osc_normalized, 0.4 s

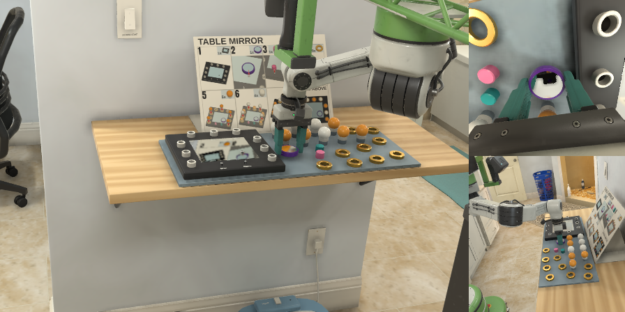R 779 33 32, 0 0 -100, 0 100 0, 52. Base. Camera -710 668 730, 87 -28 -41, -28 -96 5

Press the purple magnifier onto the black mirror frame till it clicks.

[-0.030, 0.314, 0.276, 0.000, 0.000, 0.000, 0.10, 0.000, 0.000, 0.000]
